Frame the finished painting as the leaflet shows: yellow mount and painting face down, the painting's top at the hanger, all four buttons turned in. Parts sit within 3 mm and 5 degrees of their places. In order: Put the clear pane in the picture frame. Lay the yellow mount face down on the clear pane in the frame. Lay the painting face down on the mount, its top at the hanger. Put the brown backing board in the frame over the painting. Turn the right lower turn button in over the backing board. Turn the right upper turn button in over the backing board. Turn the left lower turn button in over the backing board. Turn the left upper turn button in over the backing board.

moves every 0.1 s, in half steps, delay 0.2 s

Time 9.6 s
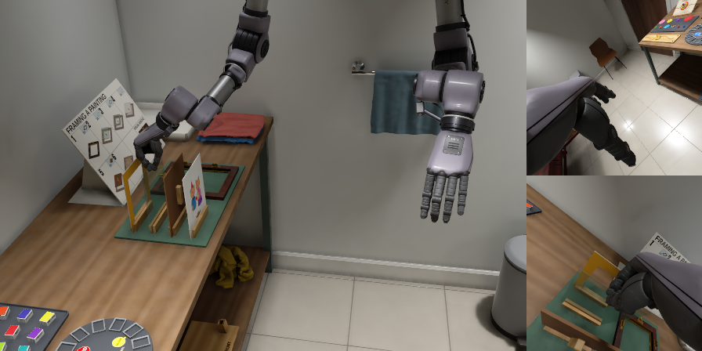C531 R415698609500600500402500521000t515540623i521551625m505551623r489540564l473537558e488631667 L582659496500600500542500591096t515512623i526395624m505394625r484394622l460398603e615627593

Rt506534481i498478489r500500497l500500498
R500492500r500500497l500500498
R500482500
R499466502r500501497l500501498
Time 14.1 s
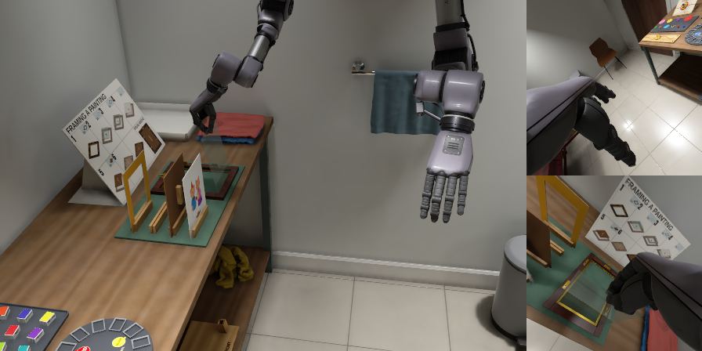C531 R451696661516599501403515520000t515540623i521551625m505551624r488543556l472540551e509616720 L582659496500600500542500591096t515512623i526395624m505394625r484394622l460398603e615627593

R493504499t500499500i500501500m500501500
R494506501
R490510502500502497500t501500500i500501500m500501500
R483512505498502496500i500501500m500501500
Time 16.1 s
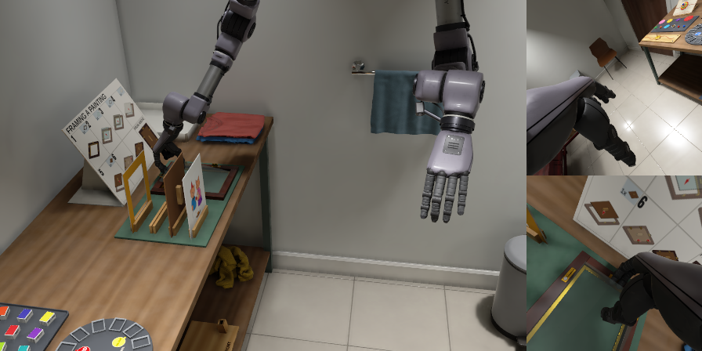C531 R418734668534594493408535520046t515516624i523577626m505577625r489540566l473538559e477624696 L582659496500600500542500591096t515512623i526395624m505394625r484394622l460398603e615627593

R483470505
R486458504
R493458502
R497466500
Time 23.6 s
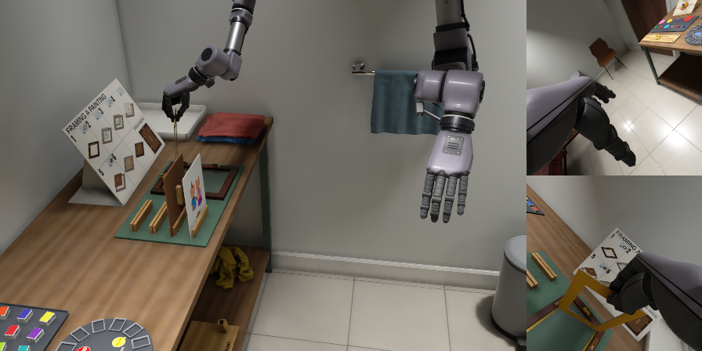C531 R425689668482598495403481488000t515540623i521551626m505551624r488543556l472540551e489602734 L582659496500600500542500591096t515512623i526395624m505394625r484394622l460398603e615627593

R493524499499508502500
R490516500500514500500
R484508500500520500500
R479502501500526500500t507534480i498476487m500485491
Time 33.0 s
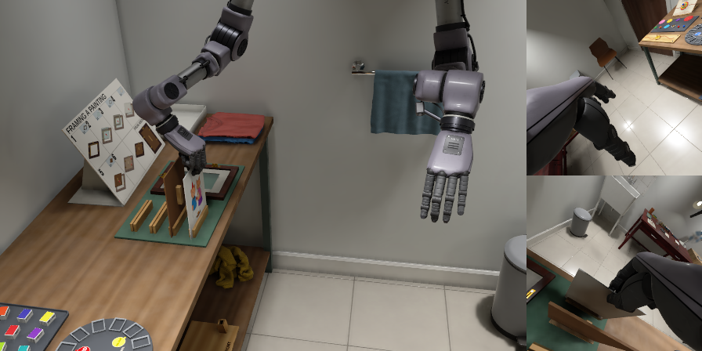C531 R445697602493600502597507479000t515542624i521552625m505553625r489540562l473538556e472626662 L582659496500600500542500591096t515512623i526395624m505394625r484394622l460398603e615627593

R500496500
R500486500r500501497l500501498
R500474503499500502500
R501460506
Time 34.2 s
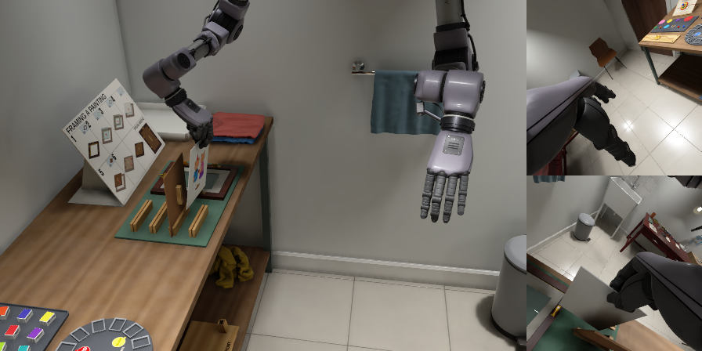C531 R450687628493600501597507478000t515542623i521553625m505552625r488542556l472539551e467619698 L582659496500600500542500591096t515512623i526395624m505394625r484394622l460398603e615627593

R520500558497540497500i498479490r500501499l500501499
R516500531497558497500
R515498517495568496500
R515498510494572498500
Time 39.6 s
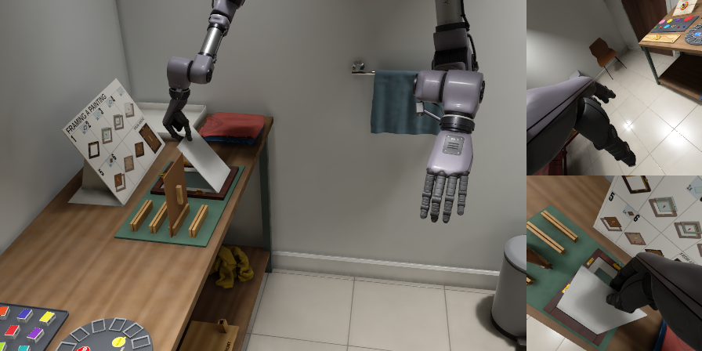C531 R433705665548587488414549511000t515540624i521555626m505554625r488543555l472540551e473605724 L582659496500600500542500591096t515512623i526395624m505394625r484394622l460398603e615627593

R479526507505504509500t500493500i501507499m500508499r500499503l500499502
R468540508507504511500t500488501i501511500m500511500r500498506l501498505
R464554507506504512500t500487500i501511500m500512500r500498508l501497506
R463564504507504513500t500488501i501510501m500511501r500498506l500498505
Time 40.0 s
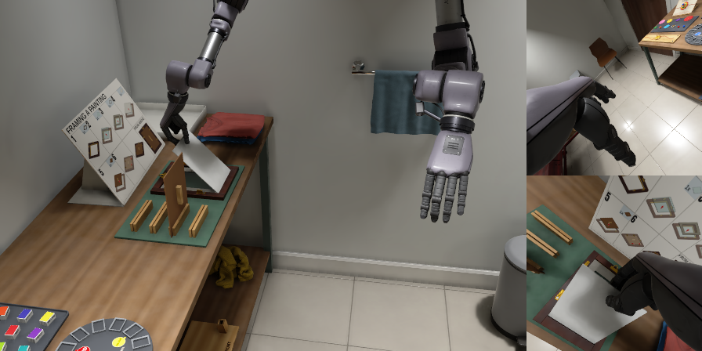C531 R428711666543590489411544514012t515534624i522562625m505561625r488542558l473539553e475610720 L582659496500600500542500591096t515512623i526395624m505394625r484394622l460398603e615627593

R471572505507506513500t500489500i501510500m500510500r500499504l500500504
R475572503507504511500t500490500i501509500m500509500r500500503
R479568504r500500502l500500502
R483556502502502504500
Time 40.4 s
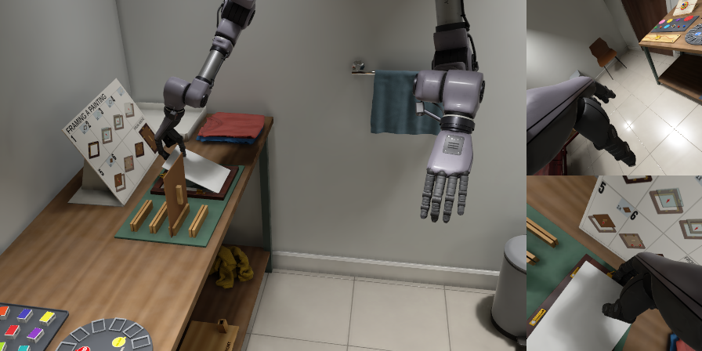C531 R421725667535593492409536519040t515520624i523575625m505574625r489540565l473538558e478620707 L582659496500600500542500591096t515512623i526395624m505394625r484394622l460398603e615627593

R485540503
R486526504
R485506503
R482488503
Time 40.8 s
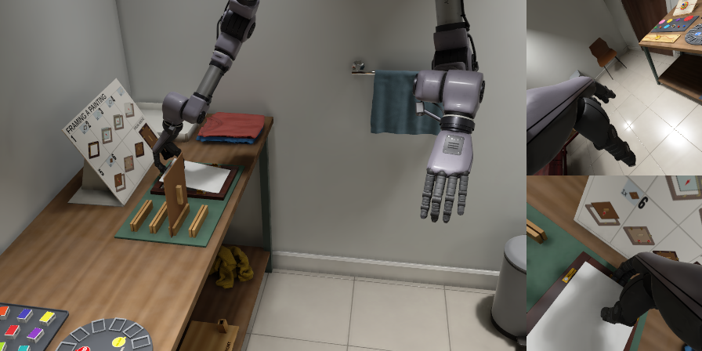C531 R418734668534594492408535520046t515516624i523578625m505577625r489540566l473537559e477624696 L582659496500600500542500591096t515512623i526395624m505394625r484394622l460398603e615627593

R483470505
R487456503
R495458503
R497468500
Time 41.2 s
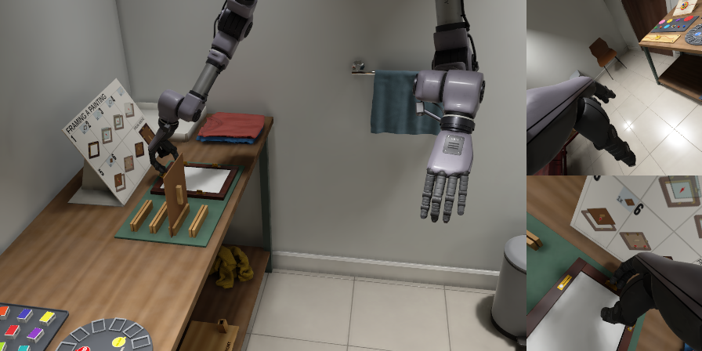C531 R415729668534594493408534520046t515516624i523578625m505578625r489540566l473537559e475622700 L582659496500600500542500591096t515512623i526395624m505394625r484394622l460398603e615627593

R500484500
hold
hold
hold
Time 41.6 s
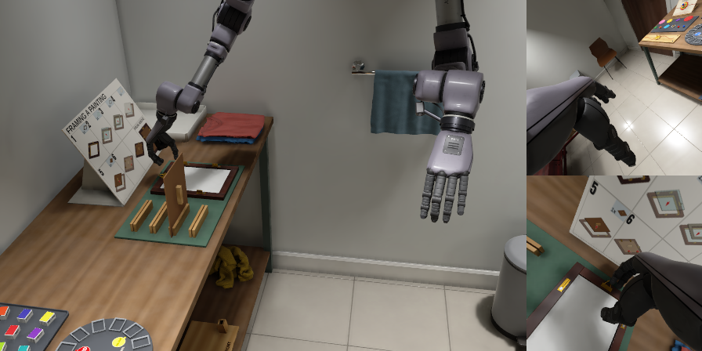C531 R414725669534594493408534520046t515516624i523578625m505578625r489540566l473537559e475620704 L582659496500600500542500591096t515512623i526395624m505394625r484394622l460398603e615627593

R506484492500500503500t500502500i500499500m500498500
R514466486502500507500t500506500i500495500m500495500
R527440476503500513500
R537422463503498518500i500495500m500495500
R543412453504498521500t500504500i500496500m500496500
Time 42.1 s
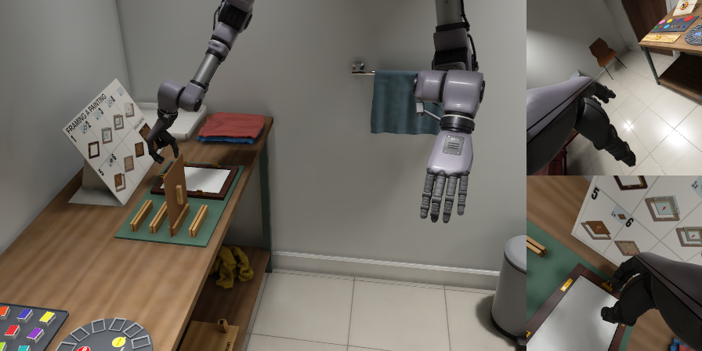C531 R416720667530595494407531520040t515520624i523575625m505574625r489540566l473537559e477618710 L582659496500600500542500591096t515512623i526395624m505394625r484394622l460398603e615627593

R544410443504500521500t500508499i500496500m500496499r500500499l500500499
R539416426505500519500t500499500i500499500m500499500r500500501l500501500
R536428414503500518500t500499500r500500501l500500501
R534438404503500518500t500498501i500500501m500500501l500500501
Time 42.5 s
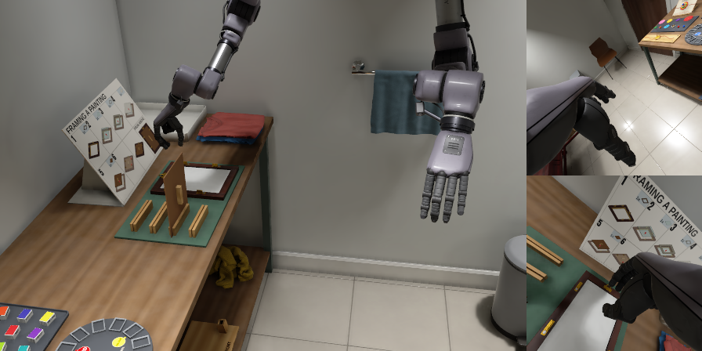C531 R424702656516599496403516521028t515526624i523570625m505569625r489540566l473537559e486618714 L582659496500600500542500591096t515512623i526395624m505394625r484394622l460398603e615627593

R529444403505500517500i500499500
R522458399503500513500i500499500r500500499
R513472400502500510500
R505488401
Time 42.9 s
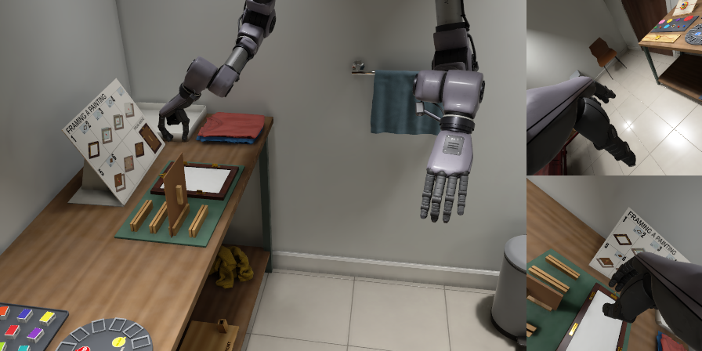C531 R430689637503600499402503521030t515524625i522570626m505570626r489540567l473538560e498627699 L582659496500600500542500591096t515512623i526395624m505394625r484394622l460398603e615627593

R498500406
R496506409
R495508417
R496506438
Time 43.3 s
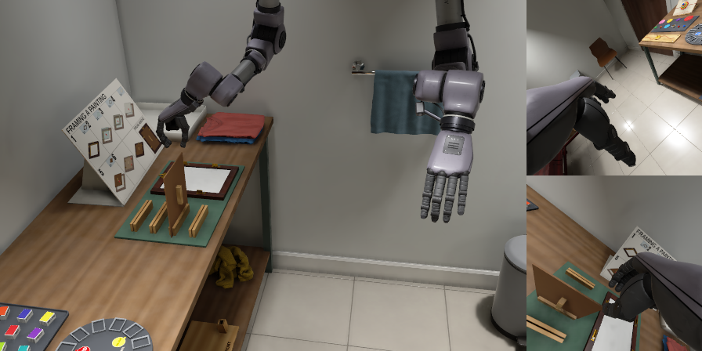C531 R431687617500600500402500521030t515524625i522569625m505569626r489540566l473538560e501632678 L582659496500600500542500591096t515512623i526395624m505394625r484394622l460398603e615627593

R498504458
R499502482
R499500494
hold
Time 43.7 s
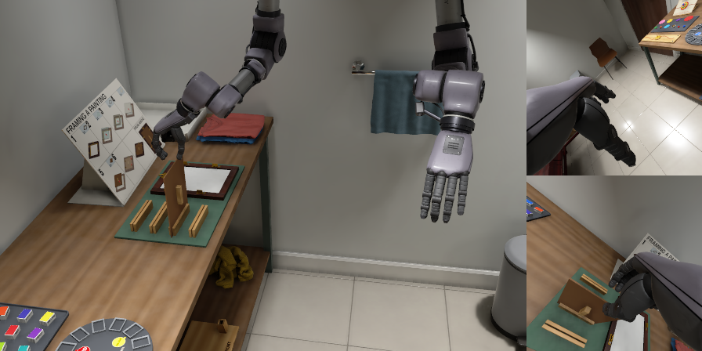C531 R430688605500600500402500521030t515524625i522569625m505569626r489540566l473538560e500633668 L582659496500600500542500591096t515512623i526395624m505394625r484394622l460398603e615627593

hold
R502512501t500503500i500498500m500498500
R502524501t500506500i500495500m500494500
R502534501499500502500
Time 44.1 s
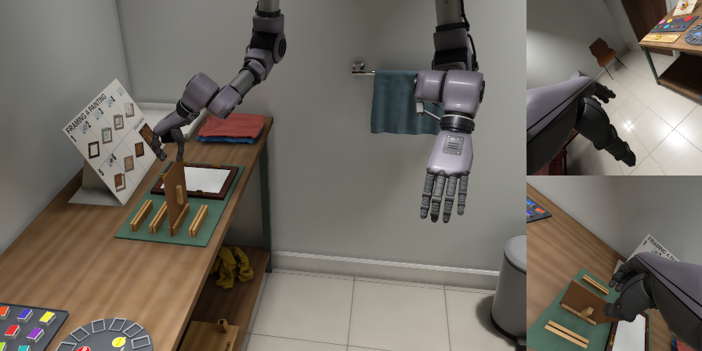C531 R430688605500600500402500521030t515524625i522569625m505569626r489540566l473538560e500633668 L582659496500600500542500591096t515512623i526395624m505394625r484394622l460398603e615627593

R500536500t500506500i499495500m500494500
R500534500t500505500i499495500m500494500
R500524500t500505500i499495500m500494500
R500512500t500505500i499494500m500494500
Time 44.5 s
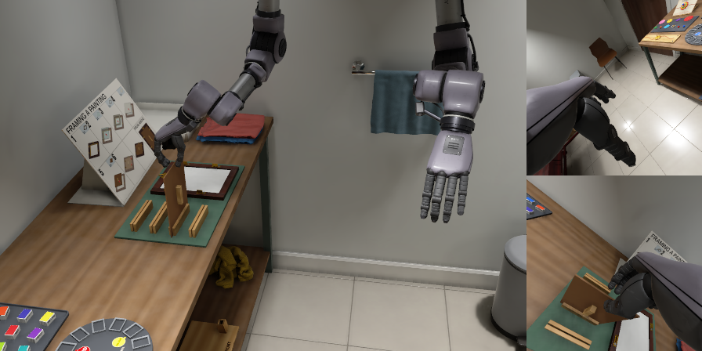C531 R430695605500600500402500521017t515531625i522564626m505563626r489540566l473538560e500633667 L582659496500600500542500591096t515512623i526395624m505394625r484394622l460398603e615627593

R500504500t500505500i499494500m500494500
Rt500505500i499494500m500494500
Rt500506500i499494500m500494500
Ri500495499m500498499
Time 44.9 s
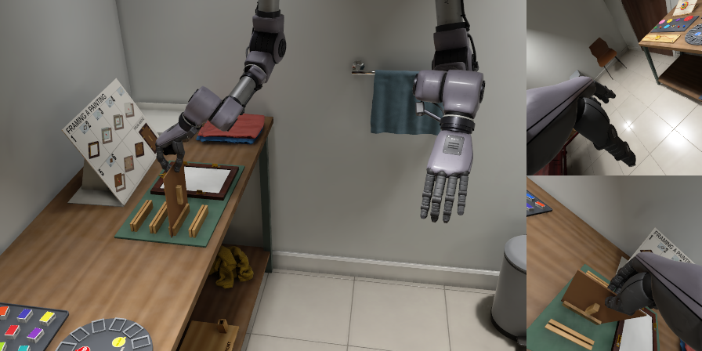C531 R430697605499600500402500521004t515537625i521557626m505555626r489540566l473538560e500633667 L582659496500600500542500591096t515512623i526395624m505394625r484394622l460398603e615627593

Rt501515494i499493497m500493496r500500499l500500498
Rt504529485i499487493m500486491r500500497
Rt506539477i498481490m500480488l500500497
Rt506537478m500481488r500500497
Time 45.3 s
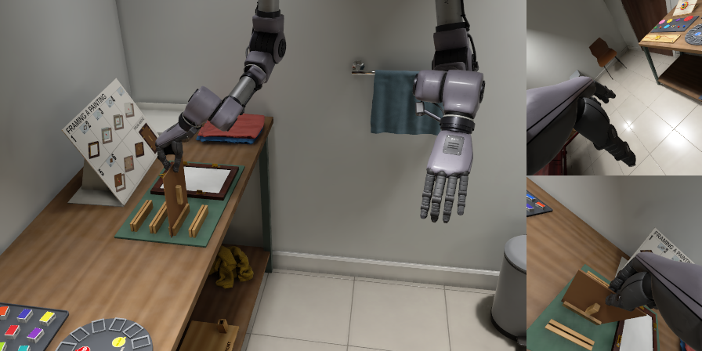C531 R430697605499600500402500521000t515540625i521553625m505553626r489540565l473538559e500633667 L582659496500600500542500591096t515512623i526395624m505394625r484394622l460398603e615627593

Ri498480491m500480488r500500497l500500498
R500498500l500500498
R500490500i498480490r500500497l500500498
R500480500
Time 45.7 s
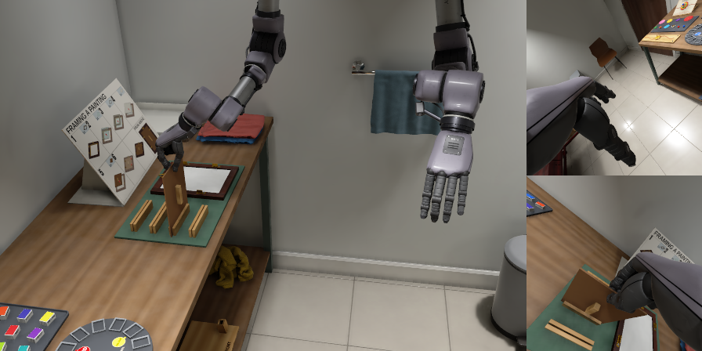C531 R430697605499600500402499521000t514541624i521553625m505553625r489540561l473538556e500633667 L582659496500600500542500591096t515512623i526395624m505394625r484394622l460398603e615627593

R502466501501500498500r500501497l500501498
R502456507
R506458528
R511468553r500501499l500501498
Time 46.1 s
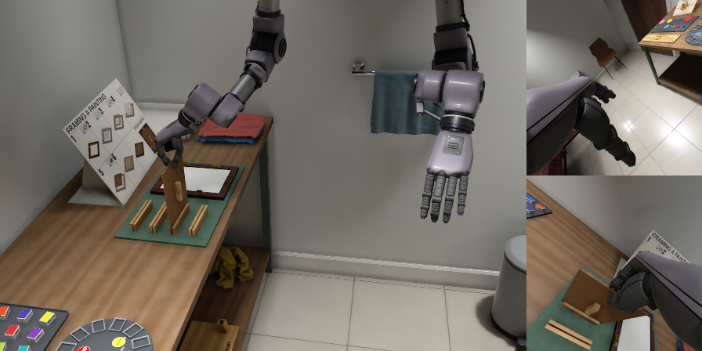C531 R430692605500600500402500521000t514541624i521552625m505552625r488541558l473538554e501633668 L582659496500600500542500591096t515512623i526395624m505394625r484394622l460398603e615627593

R517484578
R519494595
R521500604r500501499l500501499
R522500607500498497500
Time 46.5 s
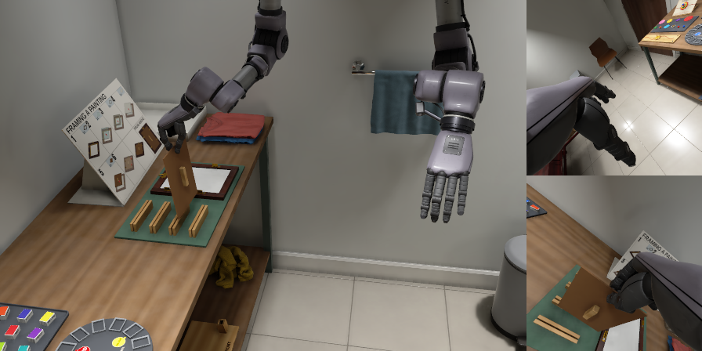C531 R433687618500600500402500521000t515541624i521553625m505552625r488542557l472539552e503632683 L582659496500600500542500591096t515512623i526395624m505394625r484394622l460398603e615627593

R511504598499496492500
R496508594498490483500
R475518582495480468500
R456524570495474455500
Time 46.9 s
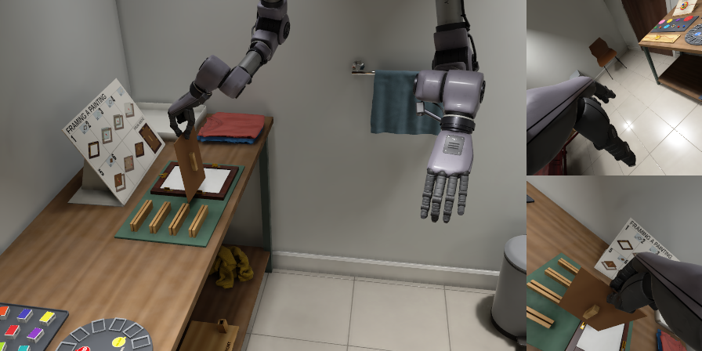C531 R436687639504600499402504519000t515541624i521553625m505552625r488543556l472540551e500624707 L582659496500600500542500591096t515512623i526395624m505394625r484394622l460398603e615627593

R447528560496470448500
R447528553494470447500
R457520540494476457500
R467512525495484471500
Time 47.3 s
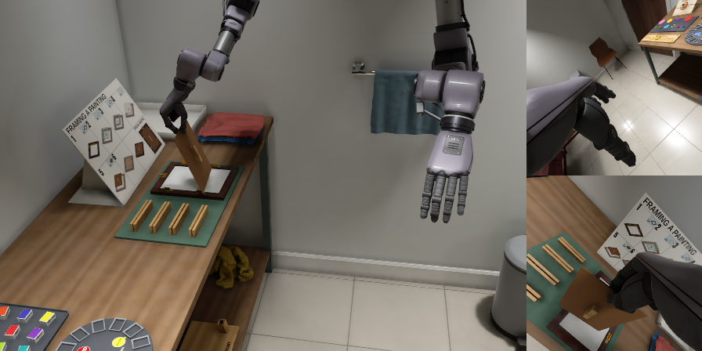C531 R429693654535594500406535499000t515541624i521553625m505552625r488543556l472540551e470606722 L582659496500600500542500591096t515512623i526395624m505394625r484394622l460398603e615627593

R486506512
R495502503
R499500502500500500500
hold
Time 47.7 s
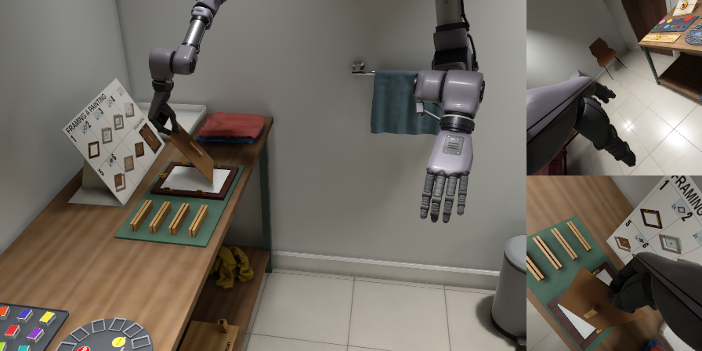C531 R425695658551586502415551489000t515541624i521553625m505552625r488543556l472540551e460600722 L582659496500600500542500591096t515512623i526395624m505394625r484394622l460398603e615627593

R500500500
R500502500
R503506500t507536479
R503512500500498500500
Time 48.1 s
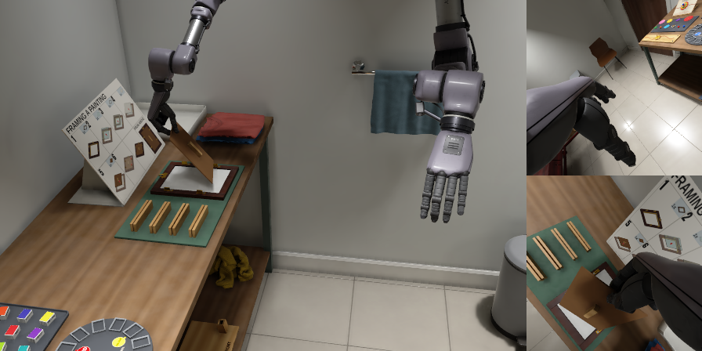C531 R425695658551586502415551489000t515541624i521553625m505552625r488543556l472540551e460600721 L582659496500600500542500591096t515512623i526395624m505394625r484394622l460398603e615627593

R506522499500496500500
R505528497
R506530499500498500500
R503526500
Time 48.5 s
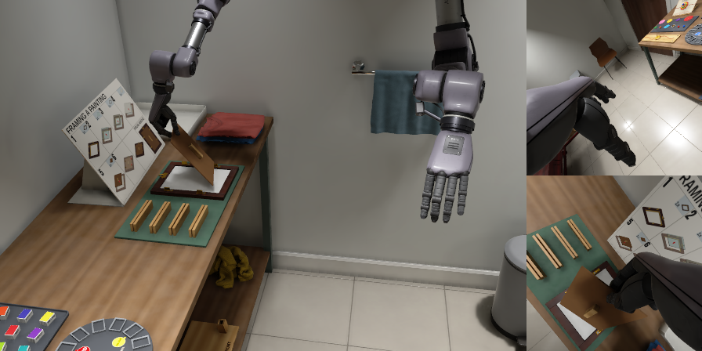C531 R425698658551586503415551488000t515541624i521553625m505552625r488543556l472540551e464604720 L582659496500600500542500591096t515512623i526395624m505394625r484394622l460398603e615627593

R505518504502504501500
R508514506502510501500
R513508513500516500500
R516504518500520500500
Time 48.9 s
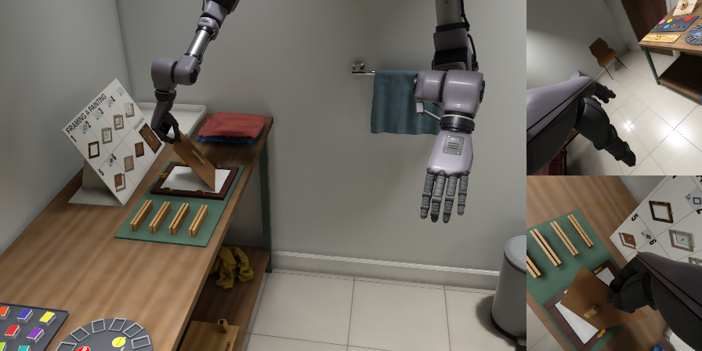C531 R426703658551586502414550489000t515541624i521553625m505552625r488543556l472540551e468608718 L582659496500600500542500591096t515512623i526395624m505394625r484394622l460398603e615627593

R519500521500522500500
R521502519500522500500
R520502516500520500500
R520500513500518500500
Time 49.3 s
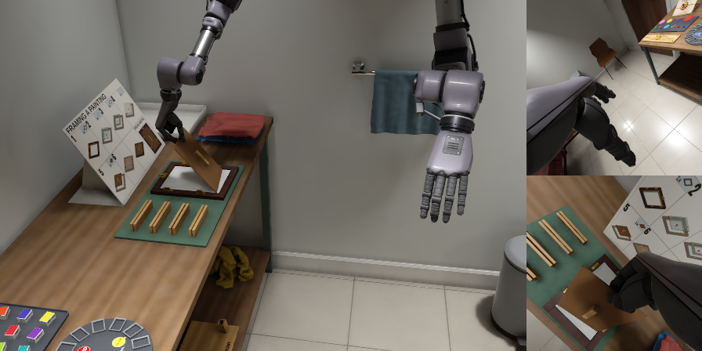C531 R430704662550586495414550501000t515541624i521553625m505552625r488543556l472540551e470606722 L582659496500600500542500591096t515512623i526395624m505394625r484394622l460398603e615627593

R515500510500514500500
R511500506500510500500
R506500502
hold
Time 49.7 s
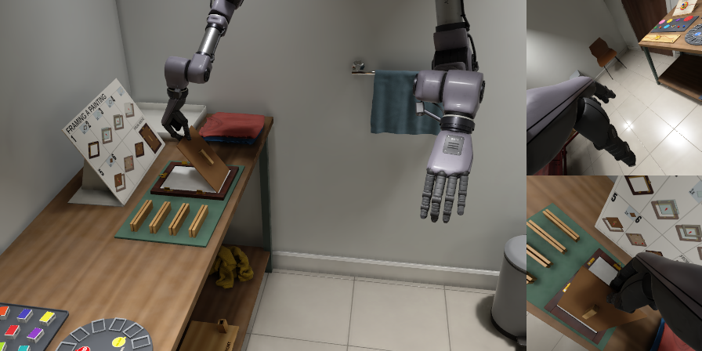C531 R433704664549586489414550512000t515541624i521553625m505552625r488543556l472540551e472605724 L582659496500600500542500591096t515512623i526395624m505394625r484394622l460398603e615627593

hold
R499504502t505528486i499484493m500485491
R496504502t502510497i500494498m500495498
R494504501t500499500i500501500m500501500
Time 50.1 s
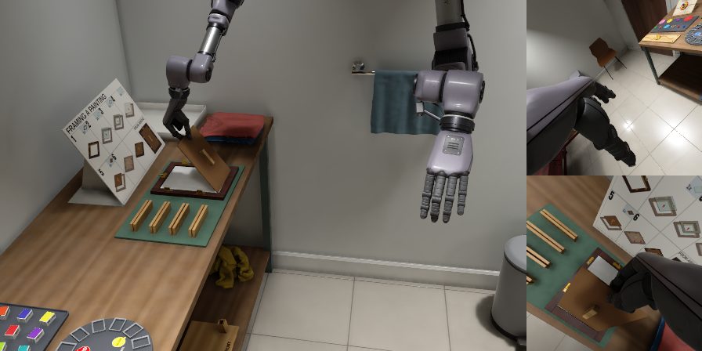C531 R433704665549586488414550513000t515541624i521553625m505552625r488543556l472540551e472605724 L582659496500600500542500591096t515512623i526395624m505394625r484394622l460398603e615627593

R494506501
R493508502502502501500i500501500
R489512504503502505500t500500499m500500499
R479526507504502508500t500498500i500503500m500503500
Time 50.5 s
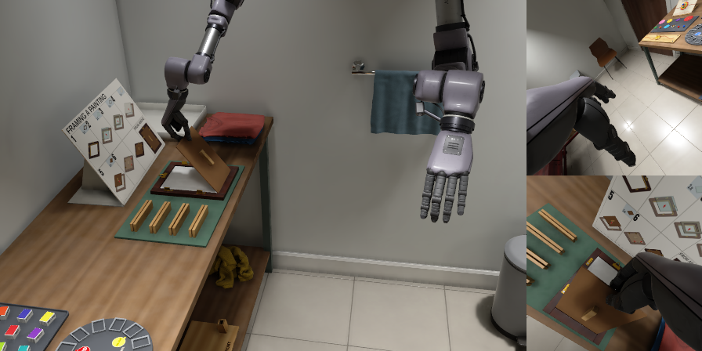C531 R432705665549587489414550513001t515539624i521555626m505554626r488543556l472540551e472606723 L582659496500600500542500591096t515512623i526395624m505394625r484394622l460398603e615627593

R469542506504502511500t500493500i501507499m500508499r500499503l500499502
R464556507506504515500t500488500i501511499m500513499r500498506l501498505
R465564505506504515500t500488501i501511500m500512500r500497507l501498506
R471572507504504514500t500488500i501511500m500511500r500499506l500499505
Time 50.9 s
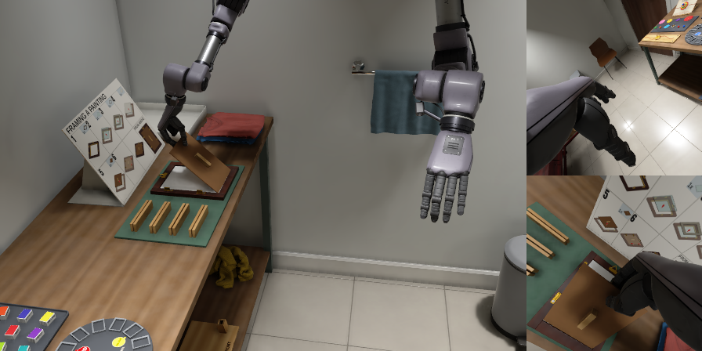C531 R426713666542590491411543516014t515533624i522562625m505562625r488541559l473539553e475612717 L582659496500600500542500591096t515512623i526395624m505394625r484394622l460398603e615627593

R475574506506504512500t500489500i501513500m500509500r500500504l500500504
R482568503504502508500t500490500i501513500m500508500l500500502
R486558502502500507500t500494500i501511499r500500502
R485544503
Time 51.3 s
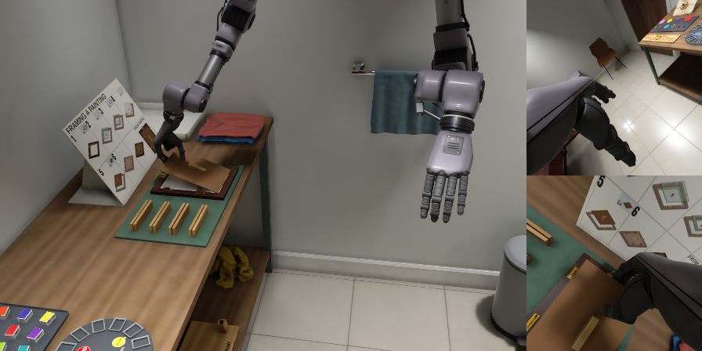C531 R420728667536593492409536519042t515519624i523578625m505574625r489540565l473538559e478622703 L582659496500600500542500591096t515512623i526395624m505394625r484394622l460398603e615627593

R485526503i500498500m500501500
R482506503i500495501m500501500
R483490505
R486470504
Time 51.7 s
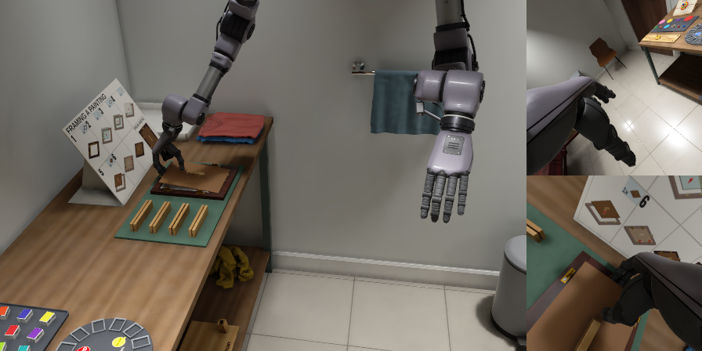C531 R417734668534594493408535519048t515516624i524580625m505578625r489540566l473538559e477624695 L582659496500600500542500591096t515512623i526395624m505394625r484394622l460398603e615627593

R489456504i500499500
R493458502
R497468500
R500482497
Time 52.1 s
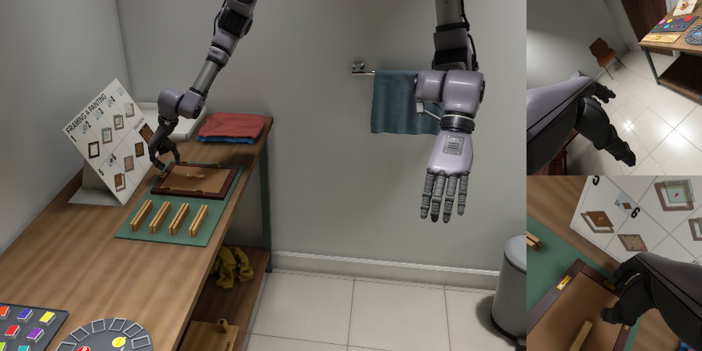C531 R415727669533594493408534520047t515516624i523578625m505578625r489540566l473538559e475621702 L582659496500600500542500591096t515512623i526395624m505394625r484394622l460398603e615627593

hold
hold
hold
R511504499500494497500 L498512509501506498500
R528508497498488493500 L495526519503512497500
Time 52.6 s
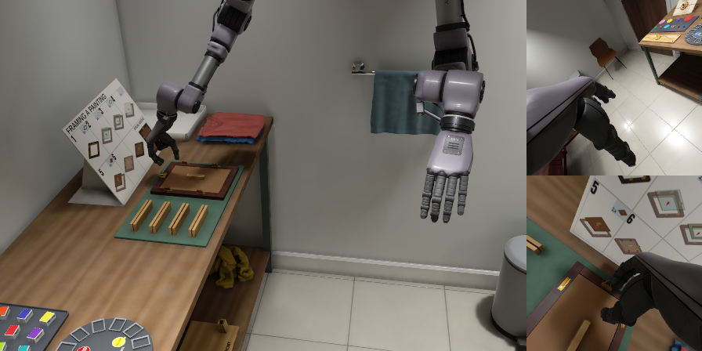C531 R415725669534594493408534520047t515516624i523578625m505578625r489540566l473538559e475620704 L582659496500600500542500591096t515512623i526395624m505394625r484394622l460398603e615627593

R553516494496476489500 L491550537507522495500
R572520491494466488500 L486568553508530493500
R591520489494456485500 L485584570509538492500
R607518486491448482500 L482596580511544493500
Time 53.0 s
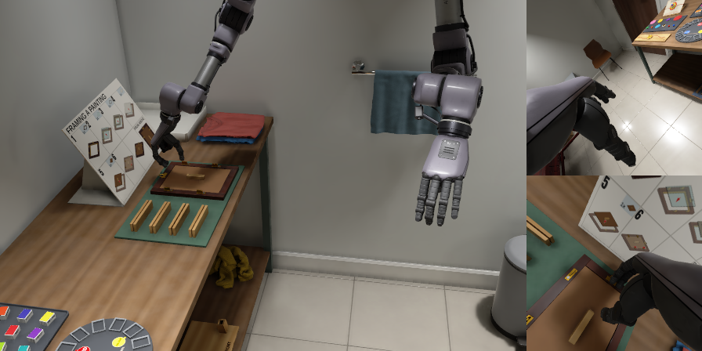C531 R422727668539592496408539508047t515516624i523578625m505578625r489540566l473538559e479620706 L581666501503600503552496585096t515512623i526395624m505394625r484394622l460398603e614628598

R615512485487444484500 L481598587509546495500
R617506482483442486500 L480594592510546498500
R619502483480440489500 L481590597507546501500
R616500480479442494500 L481586597506546502500
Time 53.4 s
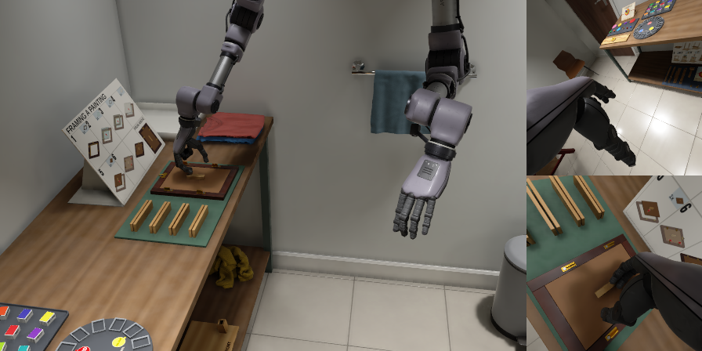C531 R445730665548587506417548471047t515516624i523578625m505578625r489540566l473538559e489621711 L577685518509599507575488564096t515512623i526395624m505394625r484394622l460398603e613631607

R619498480477440497500 L481584603505544504500
R617498479474442500500 L481576603503542505500
R615498475471442505500 L480574607502544507500
R613498471470442509500 L479570609501542511500
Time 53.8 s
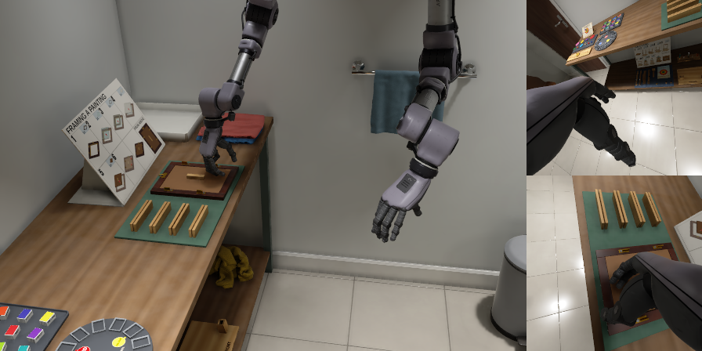C531 R469730661547587514440543433047t515516624i523578625m505578625r489540566l473538559e501620715 L573703539510599508592487537096t515512623i526395624m505394625r484394622l460398603e611632618

R610498468467444515500 L478566613500540513500
R608498468467446519500 L478560616499538514500
R599498467466448526500 L477554618497538516500
R593498464466452532500 L477550621496536517500
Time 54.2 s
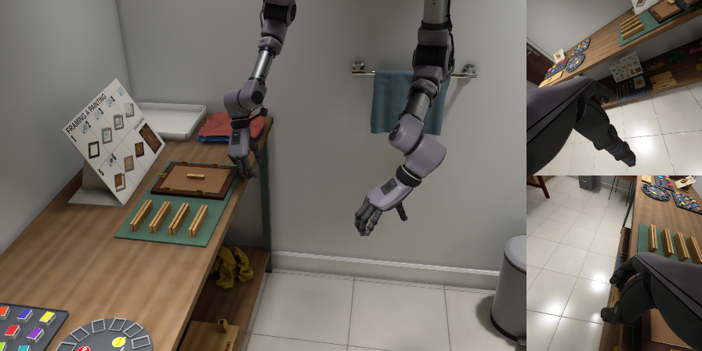C531 R492730655533594511470521407047t515516624i523578625m505578625r489540566l473538559e516619715 L568717562505600506600495508096t515512623i526395624m505394625r484394622l460398603e610632628

R579500466469458532500 L479542609496530517500
R564500472475466528500 L482534593496526515500
R542500477482476522500 L484522564497518510500
R525500484489486517500 L490512541499512507500
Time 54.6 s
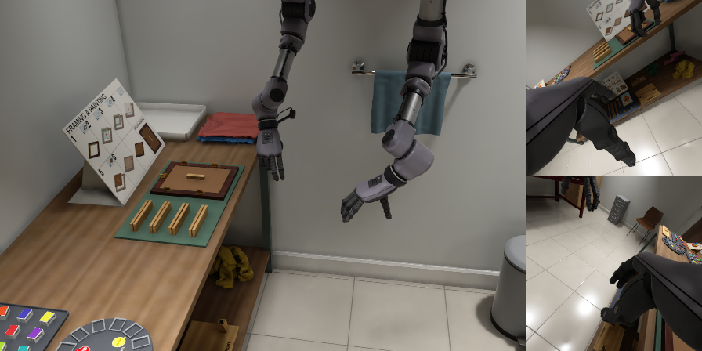C531 R509729648511599496500496400047t515516624i523578625m505578625r489540566l473538559e528617713 L564727586494600503598506484096t515512623i526395624m505394625r484394622l460398603e608631638

R512500492 L497506520
R504500498499498502500
hold
hold
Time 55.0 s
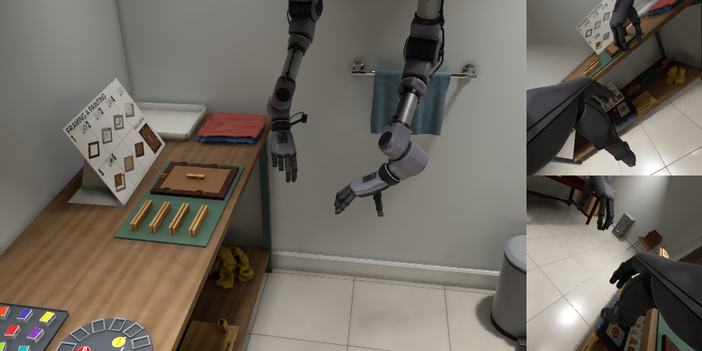C531 R514729645501599490510490401047t515516624i523578625m505578625r489540566l473538559e531616712 L562730594490599503597510476096t515512623i526395624m505394625r484394622l460398603e607631640

hold
hold
Rt504502501i500504500 L500500500
Rt528516499i502519499m500512503r500499506l500499502
Rt549538486i504541491m500539500r500507531l501498514
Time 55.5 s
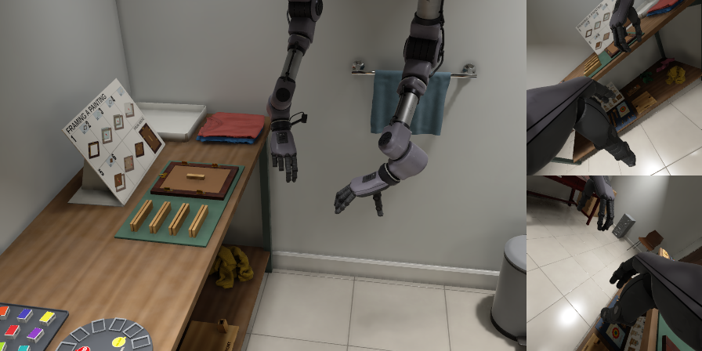C531 R514729645501599490510490401047t516516624i523578625m505578625r489540566l473538559e531616712 L561730594490599503597510476096t515512623i526395624m505394625r484394622l460398603e607631640

Rt549558469i506556476m500560488r497547553l496522540
Rt521567456i505544474m500558476r492598529l487566537
Rt494553462i503522483m500536478r492591504l483580513
Rt484530479i501506493m500516487
